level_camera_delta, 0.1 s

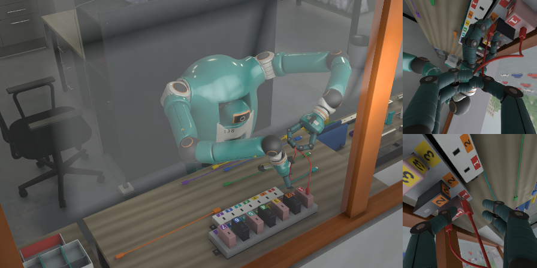R 283 1114 1349, 35 89 31, -8 -30 95, 45, tips 0 -32 146, 12 31 147, -12 31 147. L 293 987 1376, -66 54 -51, 72 29 -63, 0, tips 0 7 130, 12 -3 131, -12 -3 130. Base. Camera 1233, -2 55 83, 100 4 0

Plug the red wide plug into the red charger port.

R499500500500498500489t500509500i500491500m500491500 L500500500500500500501t500488491i500510494m500508495 B500500500
